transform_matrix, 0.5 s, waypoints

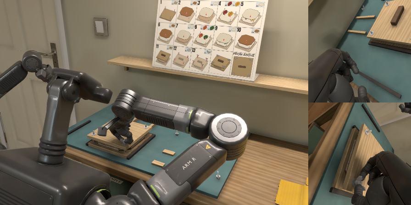R 459 2 66, 36 -17 -92, 26 96 -7, 2, tips 17 34 106, 19 56 107, 6 44 65, -10 42 58, -22 41 53. L 495 309 130, 0 0 -100, -82 57 0, 16, tips 17 -25 107, 17 -68 108, 6 -44 74, -10 -40 66, -21 -39 59. Base. Camera -238 -512 578, 80 46 -39, 49 -87 -1
right matrix: -0.896 0.263 0.358 0.459 0.215 0.962 -0.168 0.002 -0.389 -0.074 -0.918 0.066; gripper: 0.002; thumb: 0.017 0.034 0.106; index: 0.019 0.056 0.107; middle: 0.006 0.044 0.065; ring: -0.010 0.042 0.058; little: -0.022 0.041 0.053
left matrix: -0.574 -0.819 0.004 0.495 -0.819 0.574 -0.001 0.309 -0.001 -0.004 -1.000 0.130; gripper: 0.016; thumb: 0.017 -0.025 0.107; index: 0.017 -0.068 0.108; middle: 0.006 -0.044 0.074; ring: -0.010 -0.040 0.066; little: -0.021 -0.039 0.059
base: 0.000 0.000 0.000

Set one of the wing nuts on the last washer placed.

right matrix: -0.895 0.271 0.354 0.459 0.222 0.959 -0.174 0.003 -0.387 -0.077 -0.919 0.078; gripper: 0.000; thumb: 0.017 0.037 0.106; index: 0.019 0.054 0.107; ring: -0.010 0.042 0.059; little: -0.021 0.041 0.052
left thumb: 0.017 -0.026 0.107; index: 0.018 -0.068 0.108; middle: 0.006 -0.044 0.073
